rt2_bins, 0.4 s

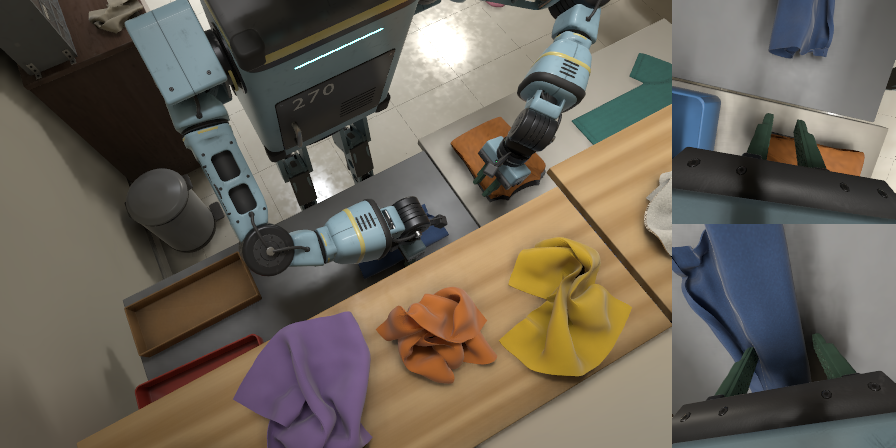R 362 21 19, 0 0 -100, 100 -1 0, 72. L 343 263 107, -1 -26 -97, -100 1 1, 28. Base. Camera 610 -234 1045, -35 13 -93, 47 88 -6

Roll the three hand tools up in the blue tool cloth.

0 129 128 127 128 129 129 87 128 128 128 128 128 128 190 128 128 128
